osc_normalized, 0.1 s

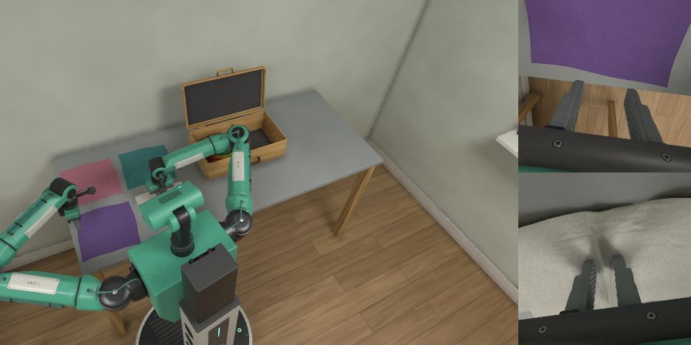R 490 -127 814, 1 0 -100, -12 -99 0, 20. L 484 241 918, 0 -1 -100, -98 20 0, 44. Base. Camera -577 311 2293, 48 -46 -75, -60 -79 11

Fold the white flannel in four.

[0.000, 0.000, 0.006, 0.000, 0.000, 0.000, 0.46, 0.000, 0.000, 0.000, 0.000, 0.000, 0.000, 0.19, 0.000, 0.000, 0.000]
